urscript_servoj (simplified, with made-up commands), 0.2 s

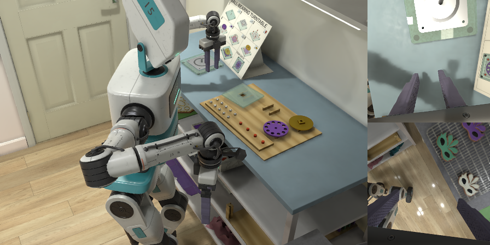R joints 6 110 11 119 115 -94 31, 323 -393 197, 0 0 -100, 0 -100 0, 128. L joints 103 120 -93 109 -94 100 -57, 204 599 76, 0 1 -100, 72 70 1, 42. Torso joints 361. Base. Camera 428 -1289 1194, -15 78 -61, 98 18 -2
right: servoj([0.1019, 1.9192, 0.1836, 2.0839, 2.0139, -1.6404, 0.5436])
right: rq_move(0)
left: servoj([1.8042, 2.0908, -1.6264, 1.8961, -1.6388, 1.7438, -0.9987])
left: rq_move(171)
set_torso([0.361])
set_base([0.000, 0.000, 0.0000])

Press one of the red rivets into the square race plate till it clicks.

right: servoj([0.1027, 1.9208, 0.1859, 2.0814, 2.0180, -1.6427, 0.5422])
left: servoj([1.7992, 2.0386, -1.6413, 2.0272, -1.5979, 1.7317, -0.8097])
left: rq_move(203)
set_torso([0.359])
